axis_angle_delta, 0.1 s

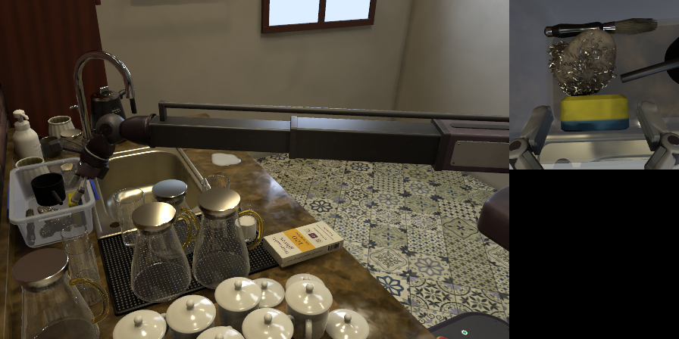R 598 1068 886, 0 61 -80, 100 0 0, 70. Camera -418 1051 1454, 79 -38 -48, -42 -91 1

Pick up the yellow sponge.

position: 0.0 0.0 -2.7; rotation: 1.00 -0.05 0.05 0.6
